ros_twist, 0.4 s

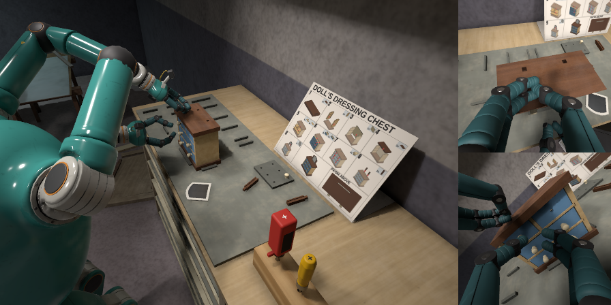R 502 -46 140, 85 -50 -16, -48 -63 -61, 21, tips 0 -19 145, 12 19 146, -12 19 146. L 578 -58 197, 52 -50 -69, -69 -72 0, 0, tips 0 3 143, 12 -1 145, -12 1 144. Base. Camera -87 -716 689, 66 46 -60, 57 -82 0

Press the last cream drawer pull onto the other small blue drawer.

right_twist: {linear: {x: -0.116, y: -0.220, z: -0.012}, angular: {x: 1.27, y: 0.16, z: -0.29}}
right_gripper: {position: 0.024}
right_thumb: {thumb_x: 0.000, thumb_y: -0.006, thumb_z: 0.003}
right_index: {index_x: 0.000, index_y: 0.004, index_z: 0.003}
right_middle: {middle_x: 0.000, middle_y: 0.005, middle_z: 0.001}
left_twist: {linear: {x: 0.000, y: 0.000, z: 0.000}, angular: {x: 0.00, y: 0.00, z: 0.00}}
left_gripper: {position: 0.000}
left_thumb: {thumb_x: 0.000, thumb_y: 0.000, thumb_z: 0.000}
left_index: {index_x: 0.000, index_y: 0.000, index_z: 0.000}
left_middle: {middle_x: 0.000, middle_y: 0.000, middle_z: 0.000}
cmd_vel: {linear: {x: 0.000, y: 0.000}, angular: {z: 0.000}}
